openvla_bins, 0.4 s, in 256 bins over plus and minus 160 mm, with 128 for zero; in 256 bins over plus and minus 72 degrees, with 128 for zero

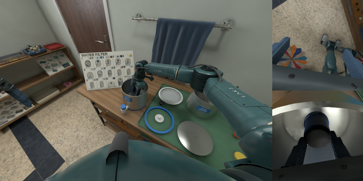R -6 18 654, -19 75 64, 38 65 -65, 48. L -439 57 310, 0 71 71, 95 -22 23, 110. Base. Head -8 45. Camera 563, 0 -71 -70

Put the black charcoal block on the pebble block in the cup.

128 129 130 128 128 128 146 128 128 128 128 128 128 255 128 128 128 128 128
